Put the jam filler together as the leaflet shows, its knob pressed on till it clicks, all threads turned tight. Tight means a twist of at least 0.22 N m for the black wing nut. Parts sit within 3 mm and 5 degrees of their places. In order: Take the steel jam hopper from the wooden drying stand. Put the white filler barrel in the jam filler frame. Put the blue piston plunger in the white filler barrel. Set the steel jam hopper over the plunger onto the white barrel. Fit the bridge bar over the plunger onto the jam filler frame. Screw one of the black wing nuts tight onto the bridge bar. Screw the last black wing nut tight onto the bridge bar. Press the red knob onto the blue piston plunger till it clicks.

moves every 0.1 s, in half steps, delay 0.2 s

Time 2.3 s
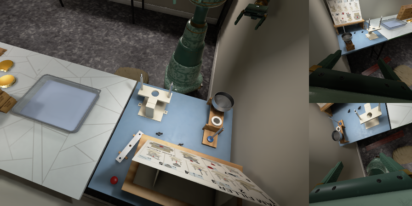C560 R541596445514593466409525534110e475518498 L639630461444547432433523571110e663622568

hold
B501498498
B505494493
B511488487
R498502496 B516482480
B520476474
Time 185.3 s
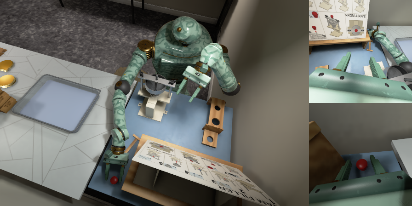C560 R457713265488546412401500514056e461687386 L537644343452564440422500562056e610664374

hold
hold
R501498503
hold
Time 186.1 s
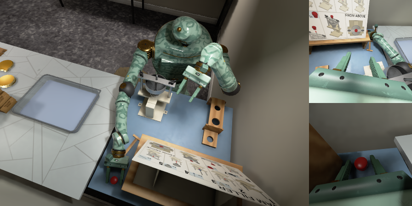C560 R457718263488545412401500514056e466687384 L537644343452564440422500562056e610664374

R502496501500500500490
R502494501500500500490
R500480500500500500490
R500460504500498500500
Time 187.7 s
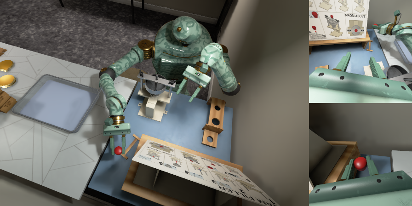C560 R467673292510545411401500489034e436674403 L537644343452564440422500562056e610665375

R525412571500482500500
R526414574500480500500e482460526
R527418579500480500500
R530426583500480500500
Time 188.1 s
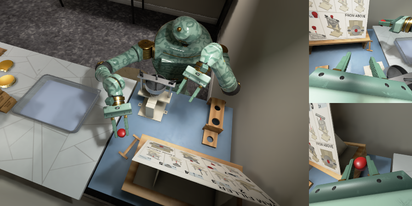C560 R471657303519545413402499479034e433669406 L537644343452564440422500562056e610665375

R533436590500480500500
R534442595500480500500
R535452600502480501500
R536462603502480501500
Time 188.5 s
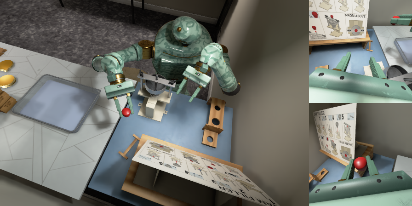C560 R477641322532545416407499464034e428662414 L537644343452564440422500562056e610665374

R537472606501480498500
R537482609501480498500
R536492610502480501500e475494550
R536500610502480501500
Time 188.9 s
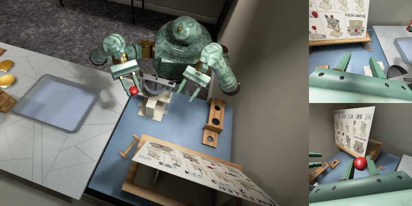C560 R485634343542545421412500452034e424660422 L537644343452564440422500562056e610665374

R536508610502482501500
R537512609500482500500
R535514605500482500500
R534514599503482499500
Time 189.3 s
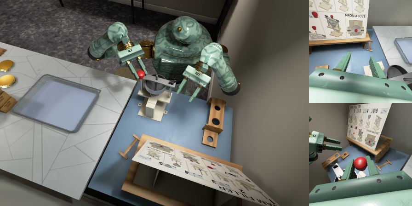C560 R492634365551545427419499442034e419660432 L537644343452564440422500562056e610665374

R525510578503486499500
R518508555
R510504529500494500500
hold
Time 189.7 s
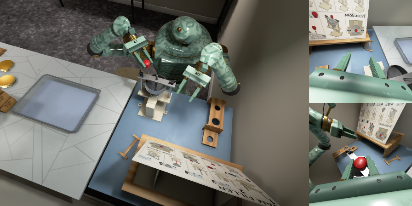C560 R498637383559545433425500434034e417662439 L537644343452564440422500562056e610665374

hold
hold
hold
R514502488
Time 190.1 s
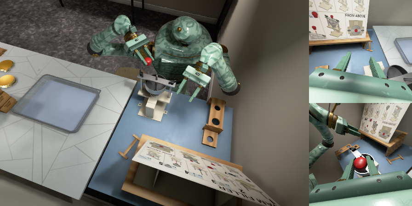C560 R499637386560545434426500433034e417662440 L537644343452564440422500562056e610665374

R528506473
R536510463e515486460
R537510462e516488458
R536508463e517488459
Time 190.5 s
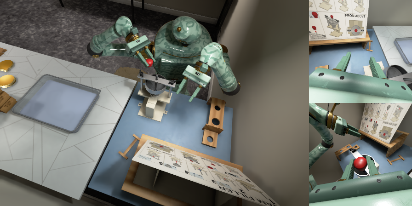C560 R502638382560546434426500433034e419660434 L537644343452564440422500562056e610664375

R532510466
R520516482
R508522495
R499524502500502500500
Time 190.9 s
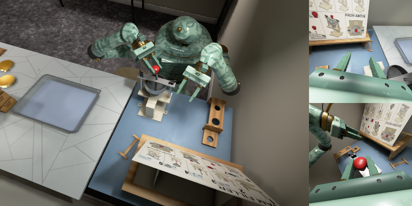C560 R509640375560546434426500433034e421659428 L537644343452564440422500562056e610665375

R499522502
R501514503
hold
hold
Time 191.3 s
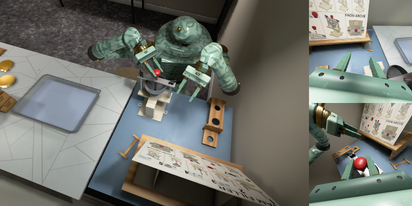C560 R510645374560545434426500433034e421661429 L537644343452564440422500562056e610665375

hold
R499502502
R499504502
hold
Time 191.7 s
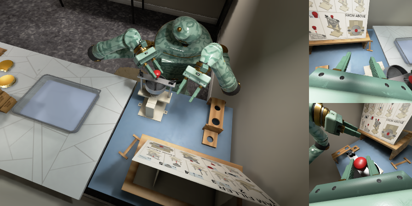C560 R510646374560545434426500433034e420661429 L537644343452564440422500562056e610664375

hold
R498506503
R498512503
R499516502
R497518501
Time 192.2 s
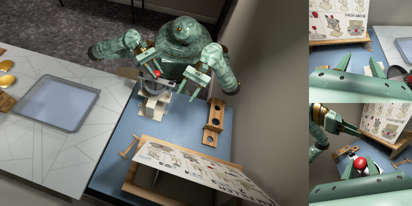C560 R510647374560545434426500433034e420662429 L537644343452564440422500562056e610664375

R497518501
R497520501
hold
hold
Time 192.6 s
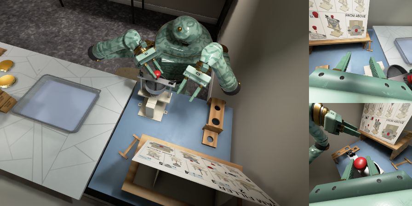C560 R510647374560544433426500433034e420662430 L538644343452564440422500562056e610665375

R497514501
R497510501
R497506501
R497502501
hold
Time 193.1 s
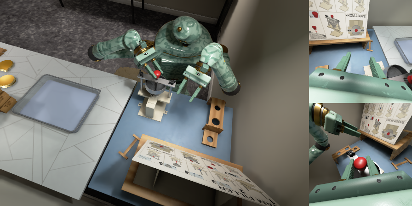C560 R510647374560544434426501433034e420662430 L537644343452564440422500562056e610665374

hold
R497502501501500503522
hold
hold
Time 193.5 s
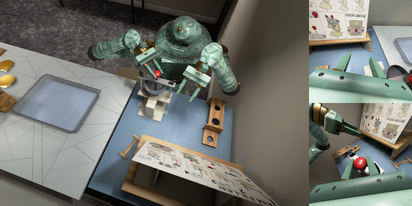C560 R510647374560545434426501433037e420662429 L537644343452564440422500562056e610664375

R501498503499500502500
R498496503
R495486509
R490474513
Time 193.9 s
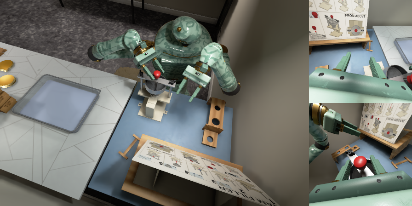C560 R510647374560545434426500433056e420662430 L537644343452564440422500562056e610664375

R485458521
R482448526
R489440538
R502436548
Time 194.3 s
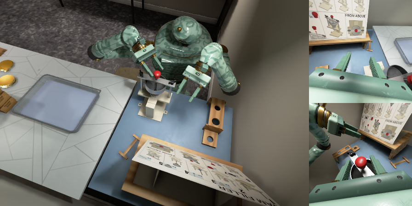C560 R507641377560545434426500433056e420659430 L537644343452564440422500562056e610664375

R515440553499500502500
R520450552
R520464540
R514476527
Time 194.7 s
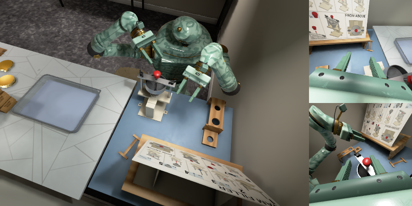C560 R508629386560546434426500433056e423651429 L537644343452564440422500562056e610664375

R508488514
hold
hold
hold
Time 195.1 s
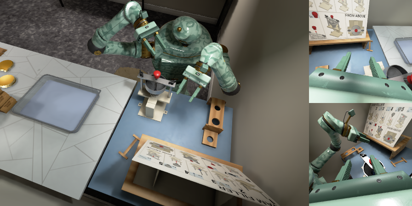C560 R510624391560546434426500433056e425647428 L537644343452564440422500562056e610664375

hold
hold
hold
hold
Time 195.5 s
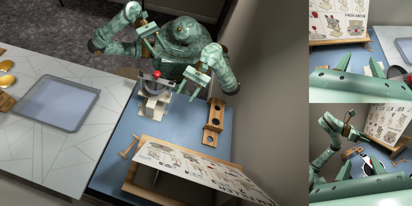C560 R510624391560546434426500433056e425647428 L537644343452564440422500562056e610664375

hold
hold
hold
hold
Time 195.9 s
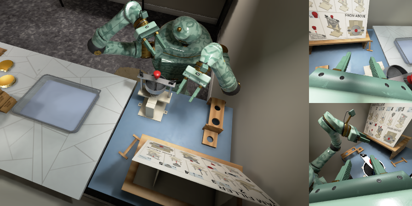C560 R510624391560546434426500433056e425647428 L537644343452564440422500562056e610664375

done
